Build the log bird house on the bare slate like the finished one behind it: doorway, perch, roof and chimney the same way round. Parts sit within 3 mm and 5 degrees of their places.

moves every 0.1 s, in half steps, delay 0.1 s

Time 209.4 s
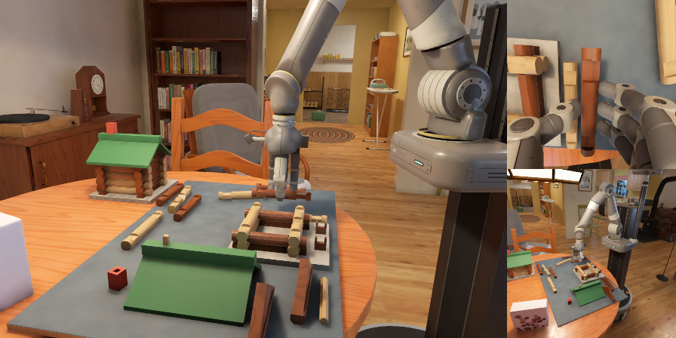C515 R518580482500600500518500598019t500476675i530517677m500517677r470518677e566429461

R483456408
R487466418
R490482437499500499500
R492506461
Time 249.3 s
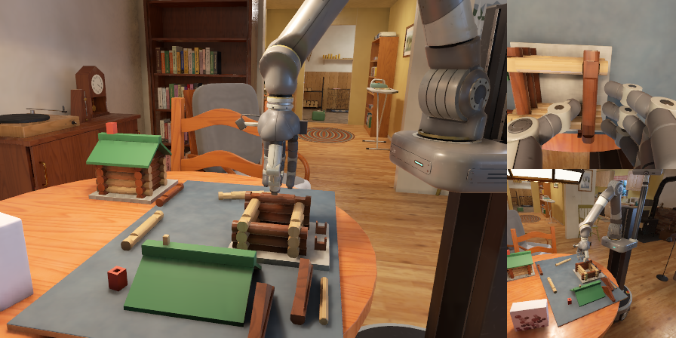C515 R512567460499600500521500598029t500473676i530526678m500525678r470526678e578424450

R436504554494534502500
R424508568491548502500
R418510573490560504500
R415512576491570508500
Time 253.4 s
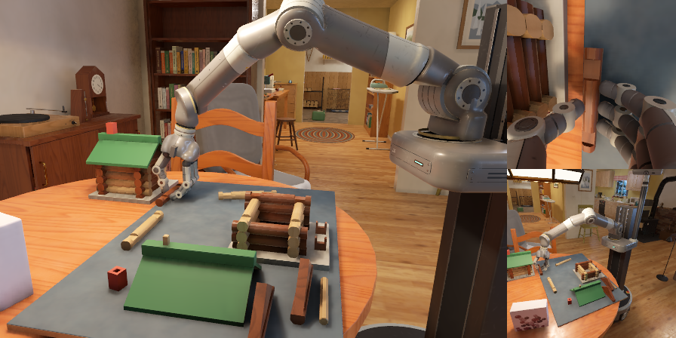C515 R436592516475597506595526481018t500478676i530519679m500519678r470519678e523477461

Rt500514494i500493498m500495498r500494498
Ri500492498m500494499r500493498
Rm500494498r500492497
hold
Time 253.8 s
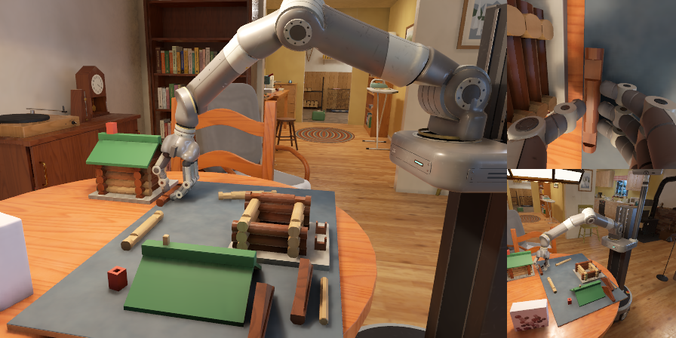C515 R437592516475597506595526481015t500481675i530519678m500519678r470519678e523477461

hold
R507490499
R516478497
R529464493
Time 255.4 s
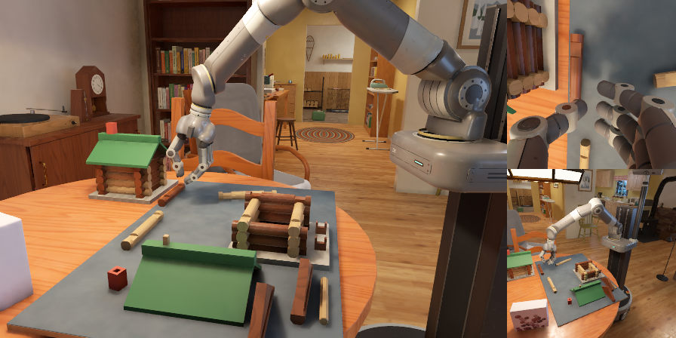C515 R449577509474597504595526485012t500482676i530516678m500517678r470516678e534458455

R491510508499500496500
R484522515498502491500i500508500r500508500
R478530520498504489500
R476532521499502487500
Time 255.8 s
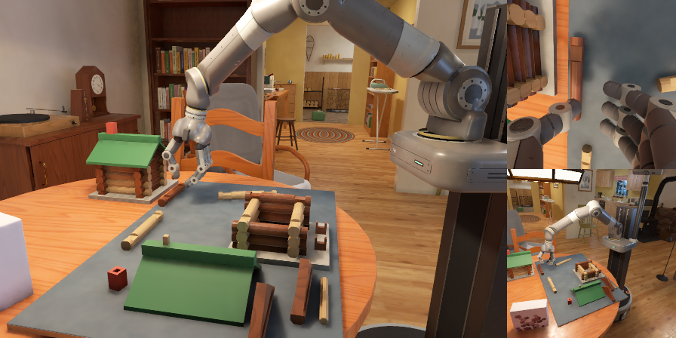C515 R447580511480598503596521483029t500473676i530525678m500525678r470525678e530463456

R479528519498502489500
R485522513498502491500
R491514508
R496506504
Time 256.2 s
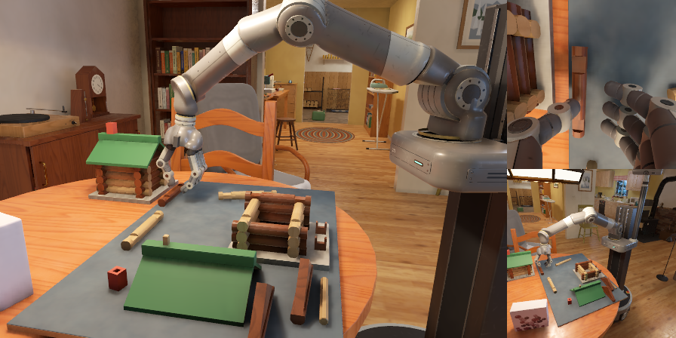C515 R443586515488599502598512482030t500472676i530526678m500526678r470526678e524475461

R499500501500500500500
hold
hold
R500500500
R491506502
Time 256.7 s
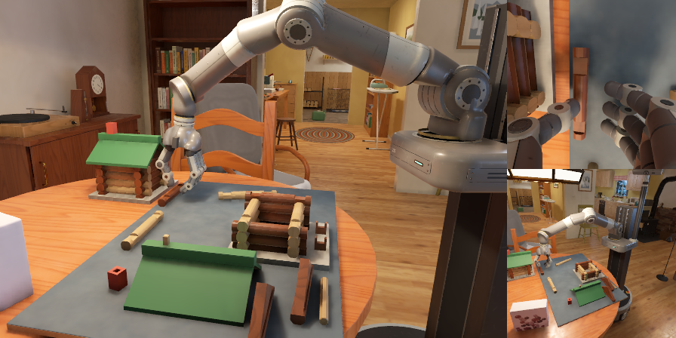C515 R442587515488599502598512482030t500472676i530526678m500526678r470526678e523476461

R483514502
R481518503
R484518503
R487514503
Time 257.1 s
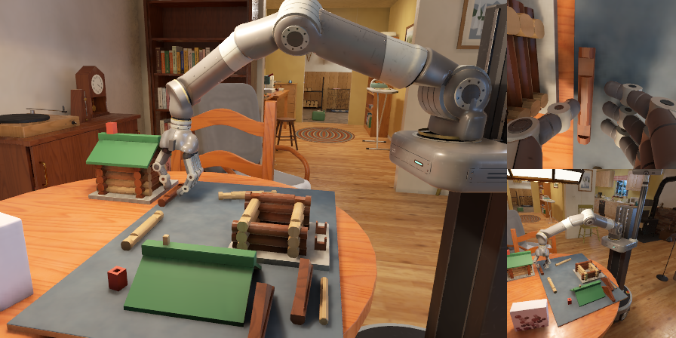C515 R440589516488599502598512482030t500473676i530526678m500526678r470526678e522480463

R487514501
R492512499
R497508500t500498500
hold
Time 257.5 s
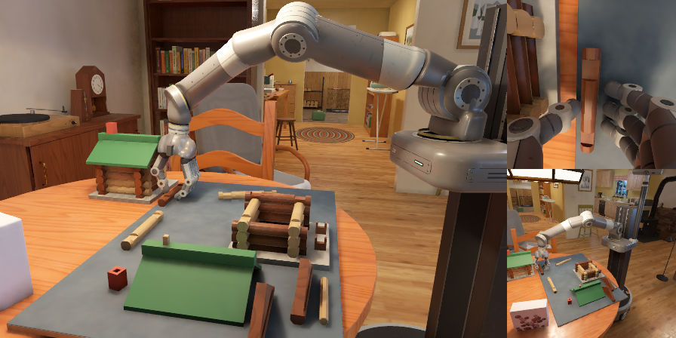C515 R438593516487599502597513482029t500473676i530526678m500526678r470526678e521483464

hold
R500500500
Rt500504500i500495500m500495500r500494500
Rt500505500
Ri500495500
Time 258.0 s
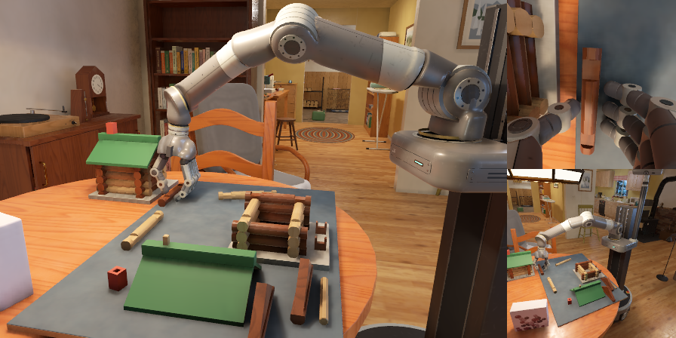C515 R438593516488599502598513482027t500473676i530524678m500524678r470524678e521484464

Rt500505500i500495500m500495500r500494500
Rt500499500i500495500m500495500r500496500
R500502500t500502499i500499499m500499499r500498499
Rt500508497i500498499m500498499r500497498
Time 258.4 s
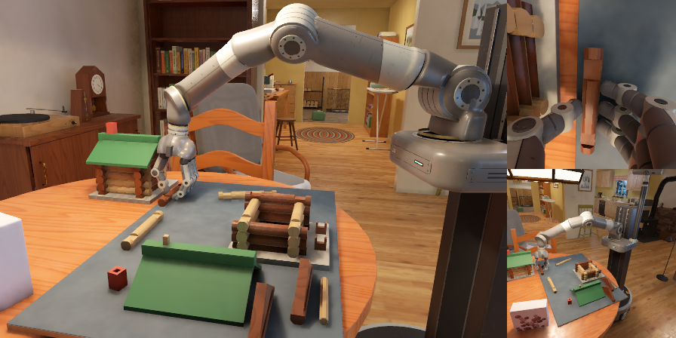C515 R438593516488599502598512482020t500476676i530519678m500519678r470518679e521484464

Rt500514495i500496498m500497498r500496498
Rt500514495i500495498r500495498
Ri500494498m500495499r500494498
Rm500494498r500493498
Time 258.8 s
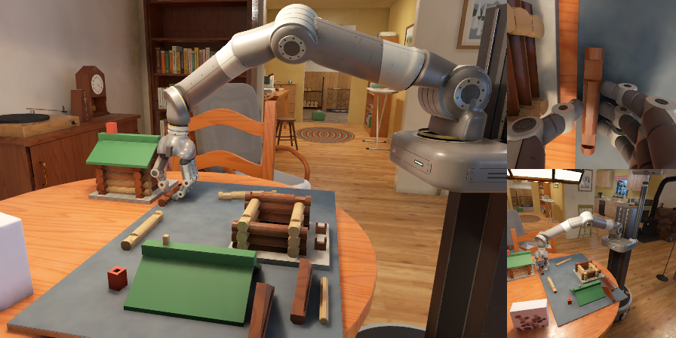C515 R437593516488599502598512482018t500478675i530519678m500519677r470519678e521484464

Ri500493498
hold
R504494499
R510484499
R521472497
R539462492
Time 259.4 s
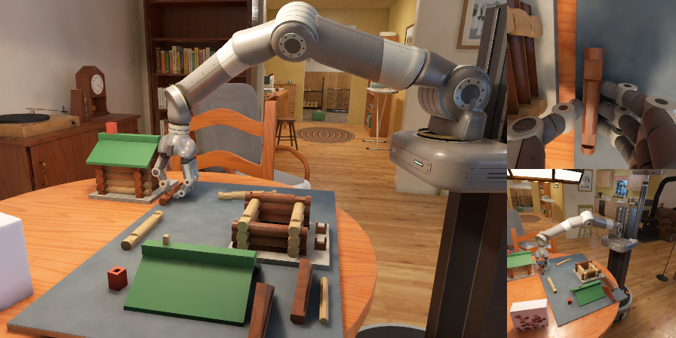C515 R439592516488599502598512482018t500478675i530519678m500519677r470519678e521482463

R542456490
R530452492
R525458483499496499500
R530468465500492497500
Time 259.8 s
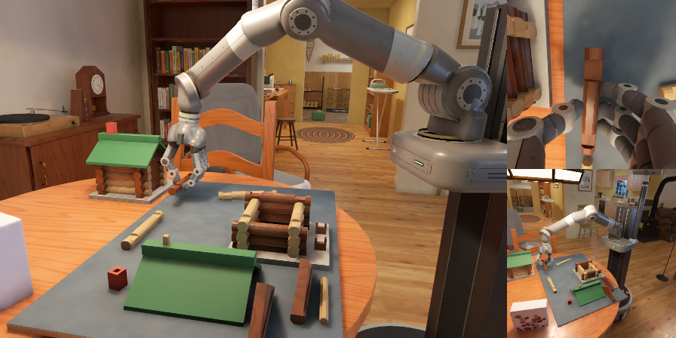C515 R446583514487599502597513482018t500478675i530519678m500519677r470519678e526471459

R542472442501482499500
R554474423500470500500
R565474410499458499500
R568474405500448497500
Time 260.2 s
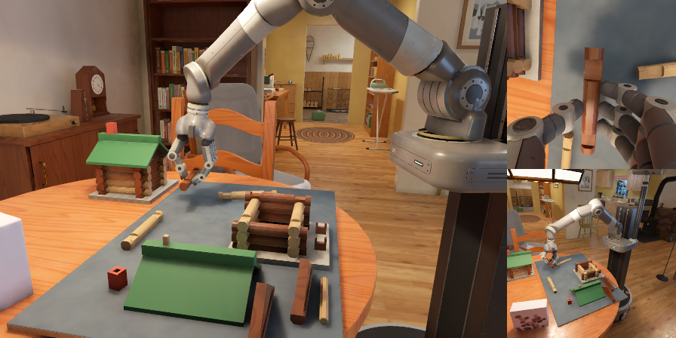C515 R454577504487599501599513493018t500478675i530519678m500519677r470518678e534458452

R568474402500442497500
R568474402499438499500
R568472405499434499500
R568472405500432497500
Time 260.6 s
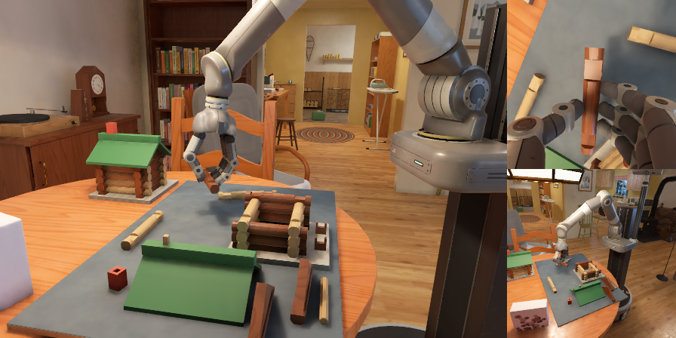C515 R471570480488599495591513538018t500478675i530519678m500519677r470518678e549442447

R568474402500432497500
R568474402499434499500
R567474403499438499500
R568474402500442497500
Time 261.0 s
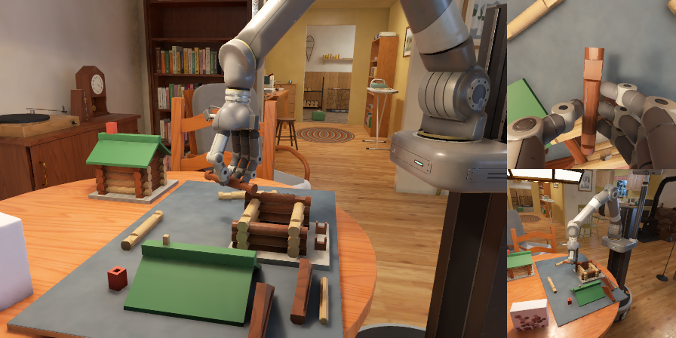C515 R487564459492599490560513579018t500478675i530519678m500519677r470518678e565431447

R565476405500450497500
R561482412499462499500
R551500425499474499500
R537522446499486499500
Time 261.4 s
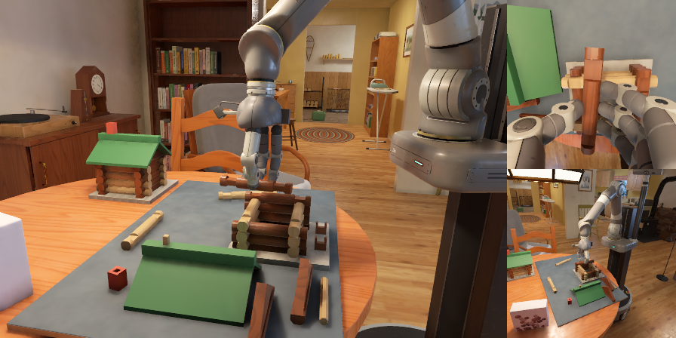C515 R500560440496599489529512595018t500478675i530519678m500519677r470518678e578425446

R522538467499494499500
R512544484
R505536493
R501524499
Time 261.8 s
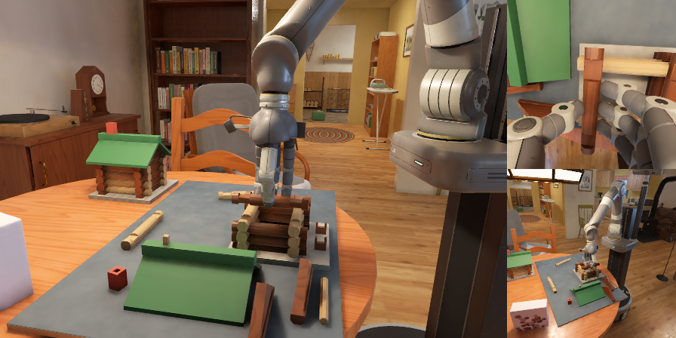C515 R507565429498599488519512597018t500478675i530519678m500519677r470518678e577426443

R500512500
R500504500
hold
hold
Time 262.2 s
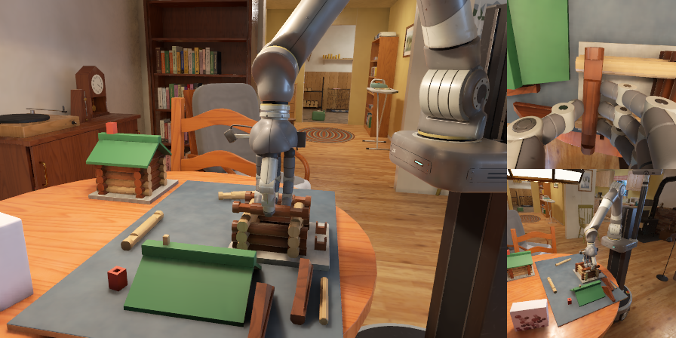C515 R508570429498599488520512597018t500478675i530519678m500519677r470518678e574427442

R500504500503498503500
R499510499
R499514499501498501500
R497516500
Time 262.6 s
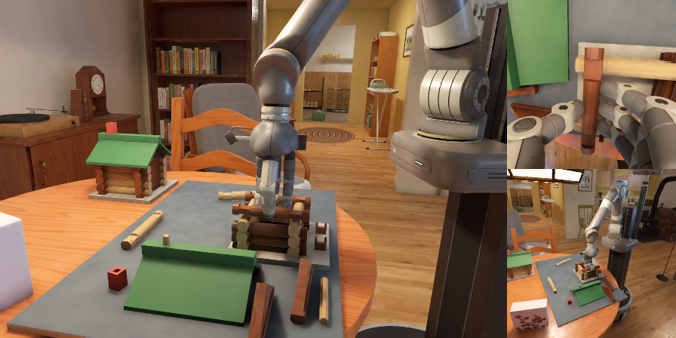C515 R508572428497599489518511598018t500478675i530519678m500519677r470518678e574428441

R499514501
R500510500t500509497i500495498m500496499r500495498
Rt500503499i500498499m500499499r500498499
R500502500t500499500i500501500m500501500r500501500
